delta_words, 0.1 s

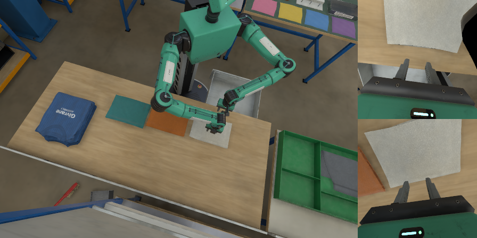R 318 1199 399, 0 100 0, 94 0 -35, 43. L 402 1182 549, 1 100 -1, -94 1 34, 42. Base. Camera 2123, 7 93 37, 100 -8 0

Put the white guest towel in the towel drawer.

R right 5 down 28 near 18 ccw 2 L left 16 down 35 near 14 ccw 2 B500500500
